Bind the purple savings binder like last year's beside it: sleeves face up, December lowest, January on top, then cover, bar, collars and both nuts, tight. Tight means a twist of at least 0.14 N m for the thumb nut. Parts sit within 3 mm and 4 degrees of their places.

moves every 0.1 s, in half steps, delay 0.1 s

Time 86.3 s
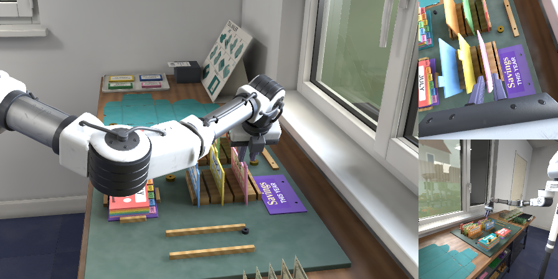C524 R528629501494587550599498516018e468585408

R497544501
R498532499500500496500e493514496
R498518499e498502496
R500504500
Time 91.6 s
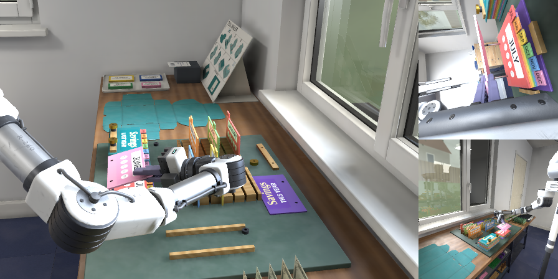C524 R463631487409522535526597505003e455604402

R500510500e499504502
R500508500e500502500
hold
hold
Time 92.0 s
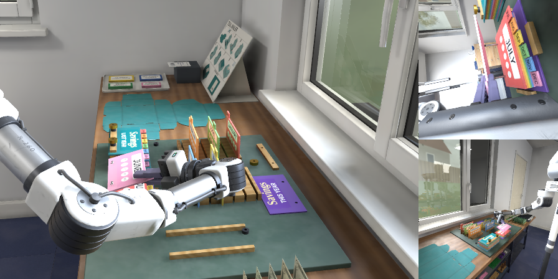C524 R463633487409523535526597504003e455604402

hold
R500520500
R500538500
R499542502501500498500
R497536501
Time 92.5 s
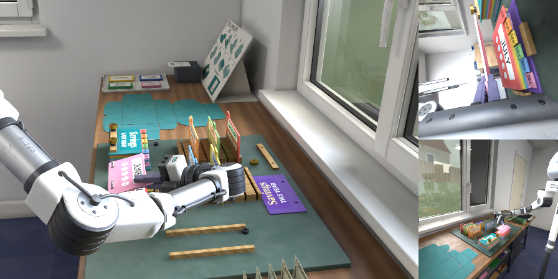C524 R463638487409523535526597505003e454607404

R498522499
Re503496499
hold
hold
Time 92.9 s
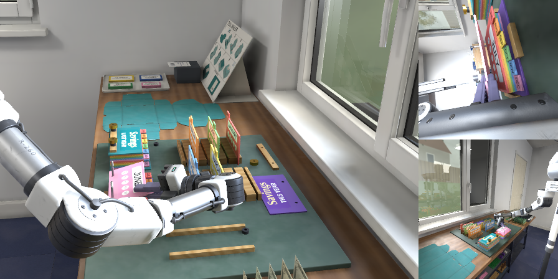C524 R462642487409523535527596505003e454607404

R500500500500500500521
hold
hold
hold
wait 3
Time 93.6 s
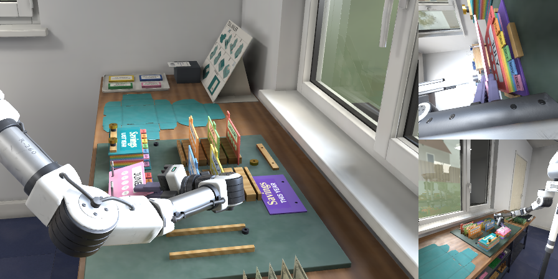C524 R462642487409523535527596505017e454607404

hold
R504498500
R521494492
R540488485501500498500
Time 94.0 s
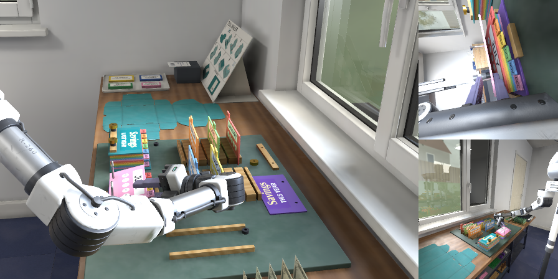C524 R464641486409523536527596505024e455607404

R549480486501500491500
R547472492503500480497
R537466502505500473497e516462489
R523462512507500467500e511460479
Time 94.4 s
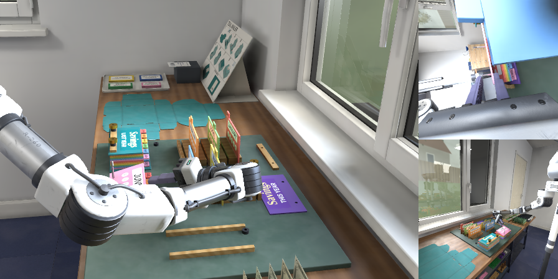C524 R474635485413534536539592507021e459600404

R517464515506500464500
R517464515507500462500
R517462515507502462500
R517462515506502464497
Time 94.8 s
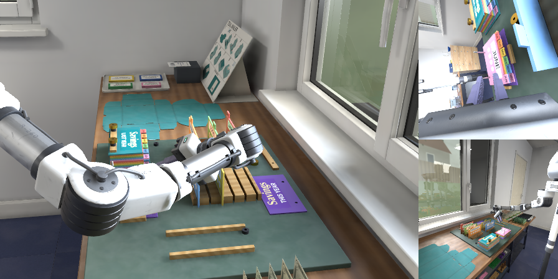C524 R478627488426555538563577511021e460593400

R518466516506500464500e503468483
R523472517506500464500e504468486
R525480516506502464500e501476487
R526490514506500464500e499484487
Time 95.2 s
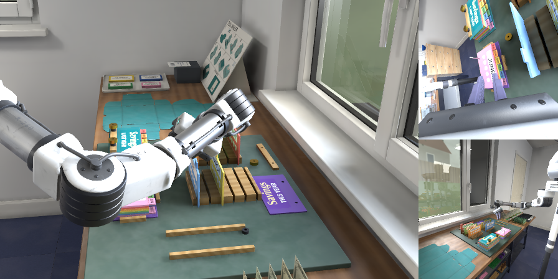C524 R483621492444572541582556514018e461587396

R532500513507500462500e497488489
R535508512507500462500
R536512513506500464500
R536512513506502464500
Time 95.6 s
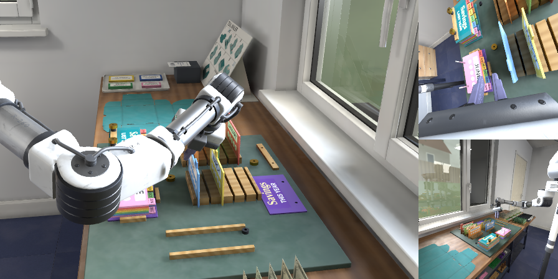C524 R490622495466583545594530516018e460586394

R536512513506502464500
R533512511507500467500
R527508510505500473500e492502490
R520504506503500480500e495496492
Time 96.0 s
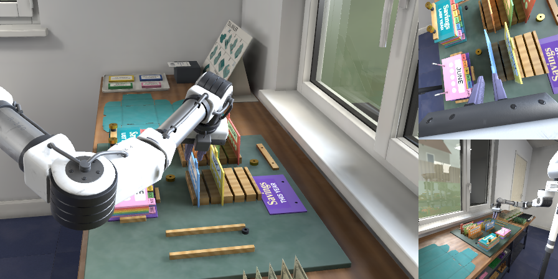C524 R497624497487586549598505517018e458587393

R511502502502500489500e498498496
hold
hold
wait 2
R499518502
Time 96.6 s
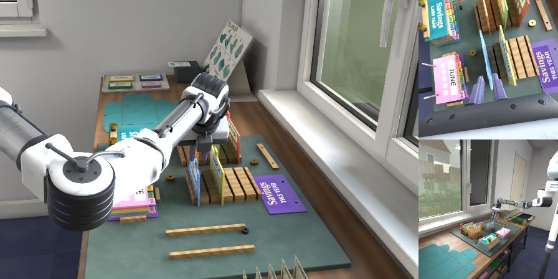C524 R499624497491586549599500517018e458587392

R501536503499500497500
R501548503
R499552502
R499544502501502498500
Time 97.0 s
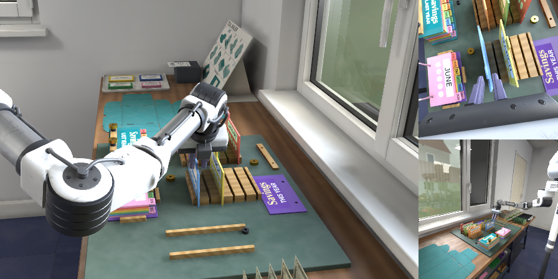C524 R499632498492587549599499517018e456592393

R501532503e494510499
R499516502
hold
hold
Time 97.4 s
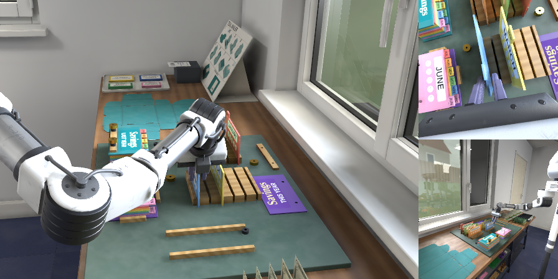C524 R498638498493587550599498516018e455593393

R501500498498500499481
hold
hold
hold
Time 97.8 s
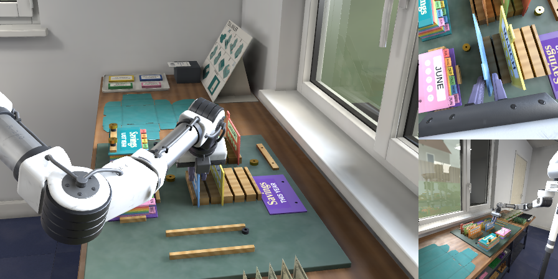C524 R499638498494587549599498516016e455593393

hold
hold
hold
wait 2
R500494500502500501500
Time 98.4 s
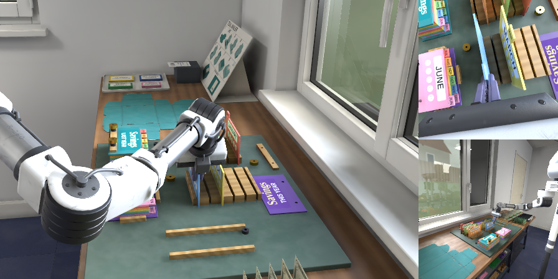C524 R499638498493587549599498517003e456593393

R500474500
R500450500500500500500
R500422500
R496406500499500502500e520452498
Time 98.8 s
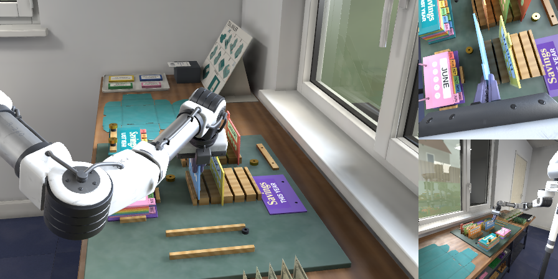C524 R499628498493587549599498517003e457589392

R488412493498500515500e521450501
R482430487497500527500
R477454483496500533500
R473474483494498536500
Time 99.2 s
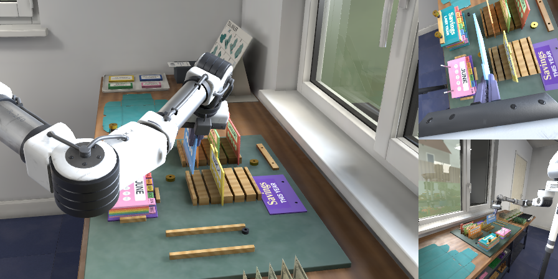C524 R495612495479586547598515516003e461581393

R474482481493498538500
R474482481493500538500
R471488482493500538500e506498509
R467496484494500539500e503504507
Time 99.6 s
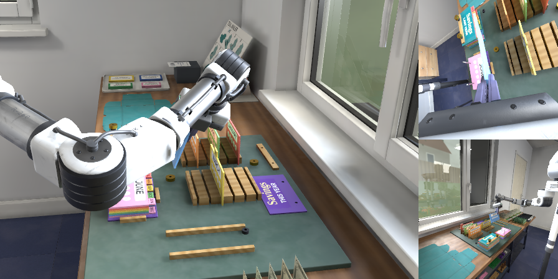C524 R489609491455578543589543515003e463580395

R464504487494500539500e500514507
R460512489493500538500e499522509
R456522491493500538500e494528506
R452528494494500536500
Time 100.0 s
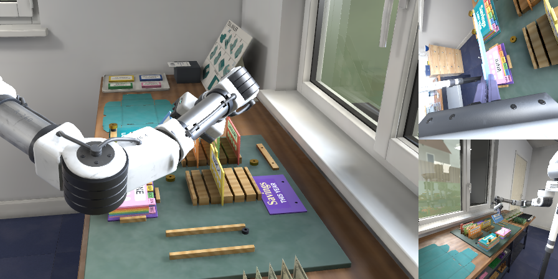C524 R480611489434564540573568512003e462584397

R451530495494500536500
R451532495493500538500
R454532495494500539500
R455532496496498537500e485538505
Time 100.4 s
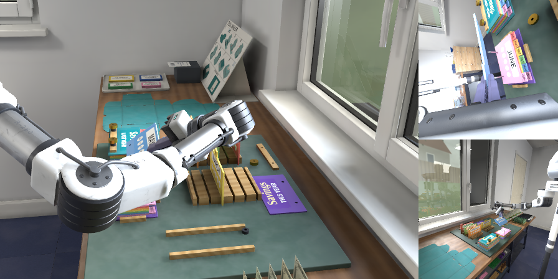C524 R469618488418544537550586508003e459594398

R460534496495498535500e487534506
R469536497494500532500e485534509
R482538498494500525500
R493534500498500515500
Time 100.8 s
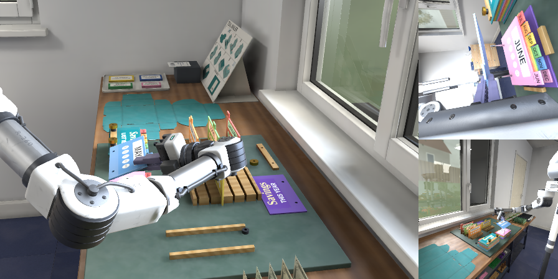C524 R462626487410525536529596505003e456601400

R500522500499500506500
R500508500499500502500
hold
hold
hold
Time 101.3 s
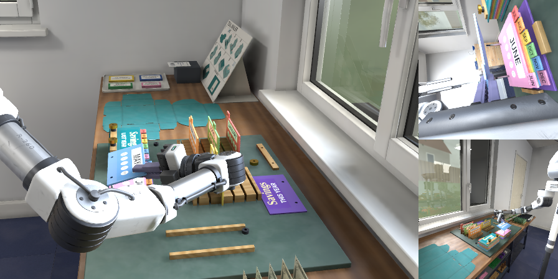C524 R462629487409523536526597504003e455603401

R501502498
R501504498
R501508498500498500500
R501510498
R500508500
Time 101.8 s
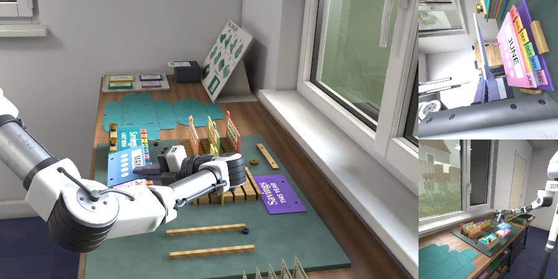C524 R462630487409522535525597504003e455603402

R500508500
R500510500
R500510500
R500506500
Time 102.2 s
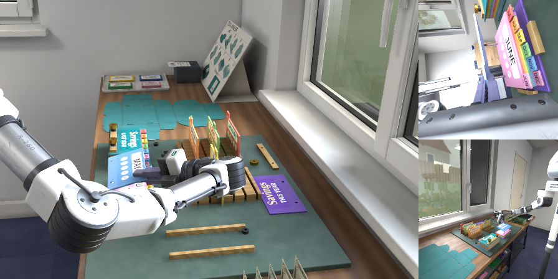C524 R462632487409523535526597504003e455604402

hold
hold
R500520500
R500538500501500498500e500510507
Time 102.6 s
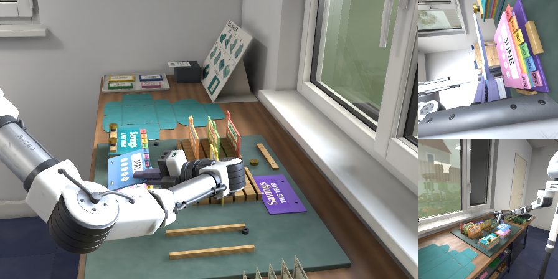C524 R462634487409523535526596504003e455605402

R500542500e500510507
R500536500e497508508
R500520500
R500506500499500497500
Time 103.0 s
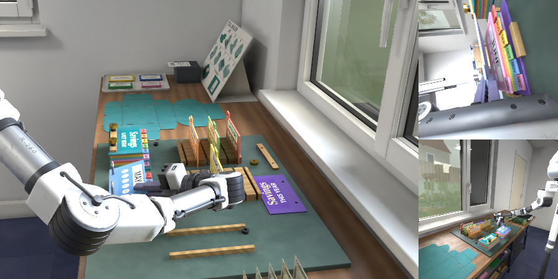C524 R462642487409523535526596505003e455607404

hold
hold
R500500500500500500513
hold
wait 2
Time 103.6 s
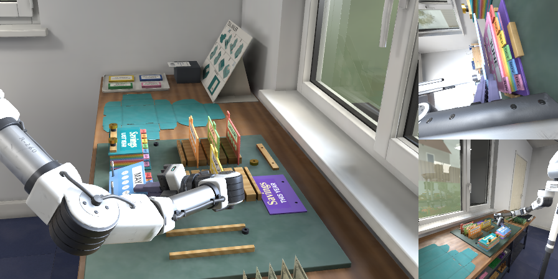C524 R462642487409524535528596505003e455606404

hold
hold
R504498500
R520494494
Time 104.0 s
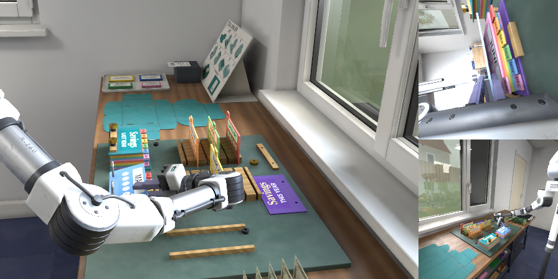C524 R463642487409524535528596505016e455606404

R539490487
R550480484501500494500
R549474490502500485500
R535468501504500474500e516464489
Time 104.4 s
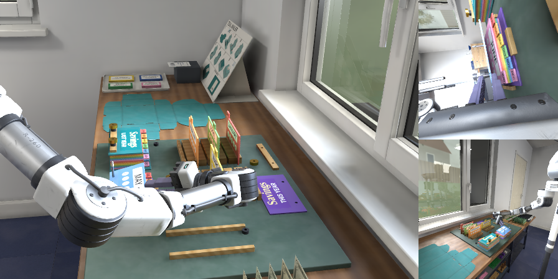C524 R472638484411529535533594506016e459602406

R521466511507500467500e511464479
R515466514506500464500e505468477
R517464515505500465500e504470479
R517464515507500467500e504468482
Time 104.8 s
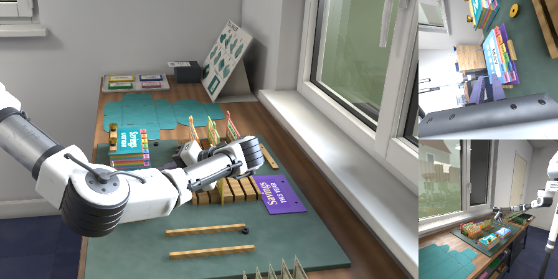C524 R477630487421549536556582509016e460595401

R515464517508500465500
R519464519506502464500
R522466525505502465500
R527474540507500467500
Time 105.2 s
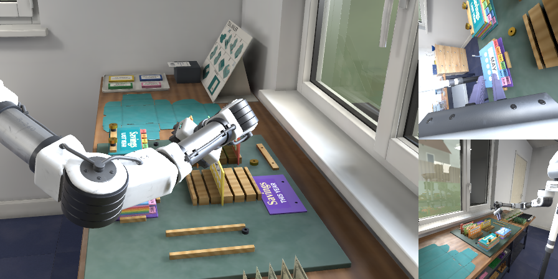C524 R481622491437567540576564513016e462588398

R534484559507500467500e524474522
R539494577506500468500e532476539
R544504589505500470500e534484554
R545510594505502473500e533488563
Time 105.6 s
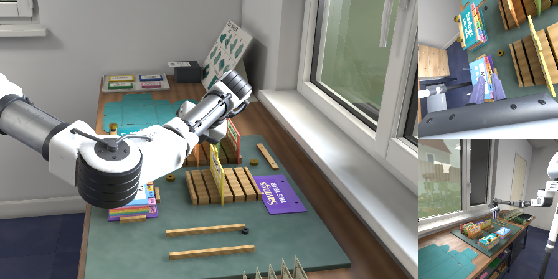C524 R489620507454578542589543516016e468584407

R547510595507502474500e531488567
R547508595505500473500e529486570
R547510595504500474500e525486573
R547510595504502474500e523486573
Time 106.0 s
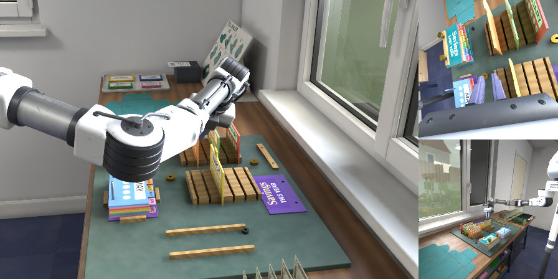C524 R500622528470584545595524517016e475580423

R546510592504502474500e518486573
R545510590506502475500e514490572
R542510583505502477500e510488567
R531508564504502482500
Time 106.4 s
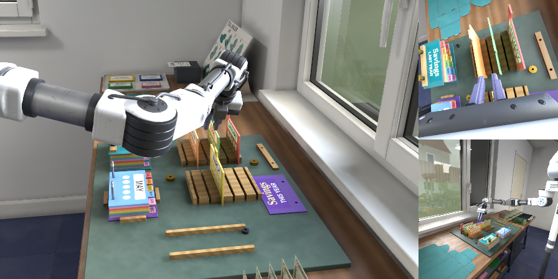C524 R509624548486586548598506517016e478578438

R521504542503500488500
R511502521501500494500
hold
R500502500
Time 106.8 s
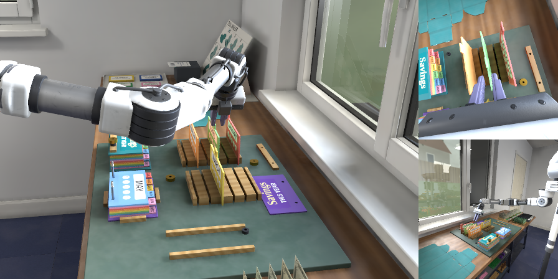C524 R512624553491586550599500517016e478577443

hold
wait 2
R500518500
R500536500498500499500
R500548500
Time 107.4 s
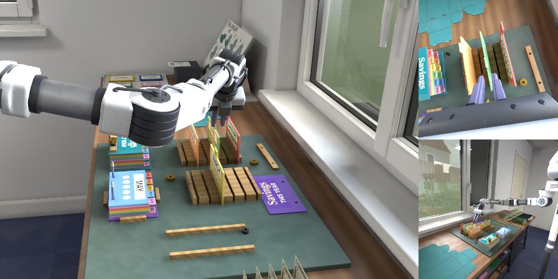C524 R512627553491587549599500517016e478579444

R502552501499502497500e494520499
R500546500e496516500
R501532498
R501516498
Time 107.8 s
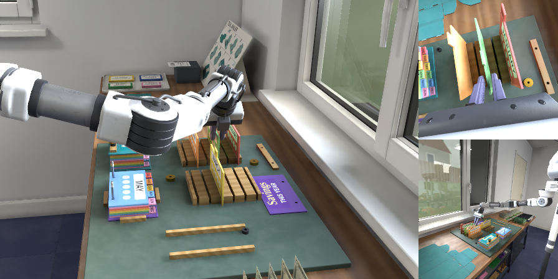C524 R512637553493587549599499516016e477583444

hold
hold
R500500500500500500484
hold
hold
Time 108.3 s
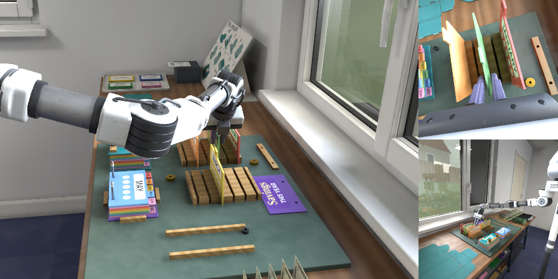C524 R512638553493587549599499516016e476583444

hold
hold
hold
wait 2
R500474500
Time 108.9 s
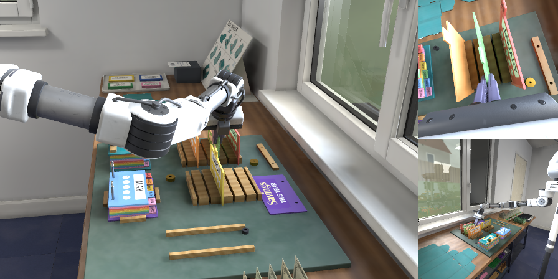C524 R512638553493587549599499516003e476583444

R500446500
R500418500e510458495
R498404499e512450496
R493398489500498504500e509452489
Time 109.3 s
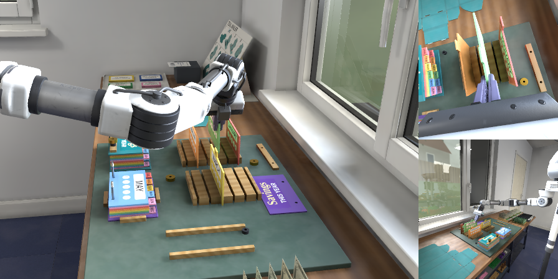C524 R512622553493587549599499516003e478575443

R485406472499498509500e507458478
R468438442497500520500e501478453
R451474415495500530500
R444492404495500535500
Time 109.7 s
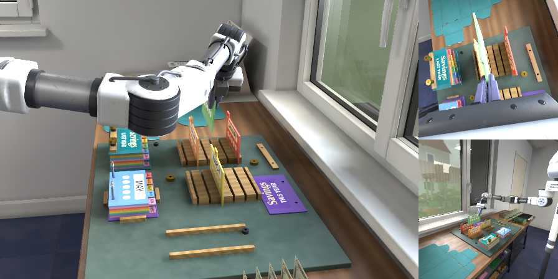C524 R505608541482586547598512516003e479571433

R444496401495500535500
R442496400493498533500e478522425
R441498402495498535500e476520429
R442500405494500536500e471526433
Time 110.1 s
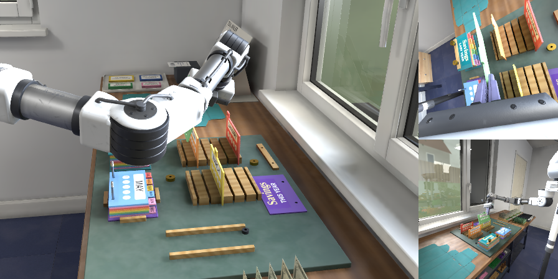C524 R493607520461581544592536515003e474576416

R443506410493500538500e469532440
R444514423493498538500e470534453
R448520437493498541500e473538464
R452526449493498541500e474540474
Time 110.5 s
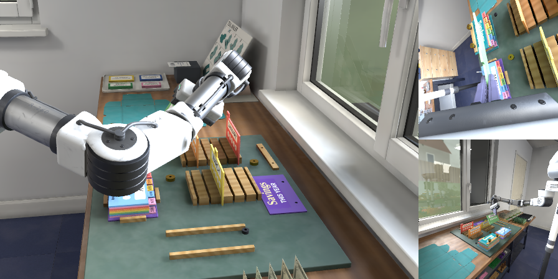C524 R481609503439569540578561513003e467583405

R454532457492500540500e474542481
R452534463493500538500e475542484
R454534464494500539500e474542486
R458532465494498539500
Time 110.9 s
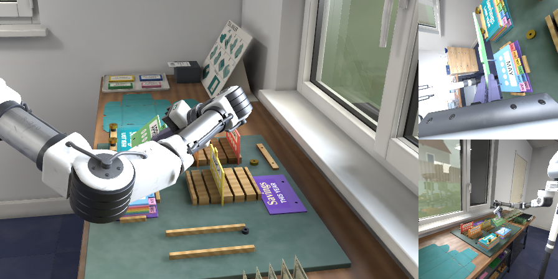C524 R470616494422550538556582509003e462592401

R460532466494498536500
R464534471493500533500
R473536476494500532500
R485538486496500526500
